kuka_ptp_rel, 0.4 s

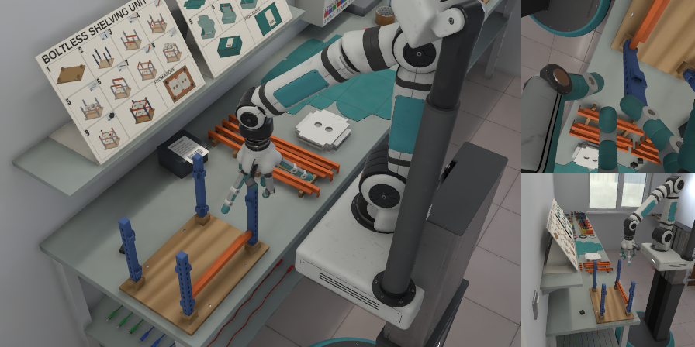R joints -16 -8 141 -3 51 48, 348 74 299, -5 -6 -100, 86 -50 -2, 24, tips 0 -20 146, 113 -37 129, 12 16 146, -12 16 146, -113 -37 129. Torso joints 824. Base. Camera -269 981 1417, 40 -59 -70, -82 -57 1

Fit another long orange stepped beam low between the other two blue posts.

PTP_REL {A1 15.91, A2 4.03, A3 -0.13, A4 -0.52, A5 -5.94, A6 -2.83}
GRIP(24.0)
